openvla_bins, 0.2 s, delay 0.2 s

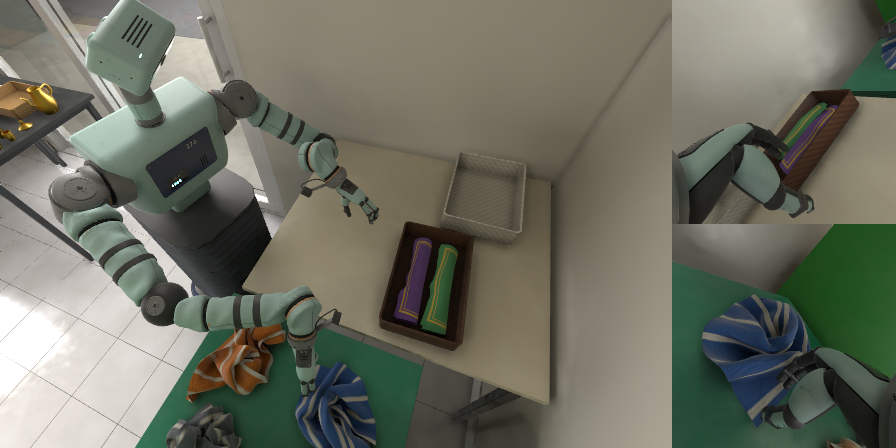R -57 366 754, 7 63 78, -5 78 -63, 34, tips 13 16 105, 18 62 106, 3 63 105. L 67 -20 863, 25 67 70, -83 -23 51, 60, tips 12 -3 105, 18 -75 106, 4 -76 105. Base. Camera 838, -7 -61 -79

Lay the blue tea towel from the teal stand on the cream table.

128 130 131 128 128 128 109 128 128 128 128 128 128 128 128 128 128 128 128 128 128 128 191 128 128 128 128 128 128 128 128 128 128 128 128
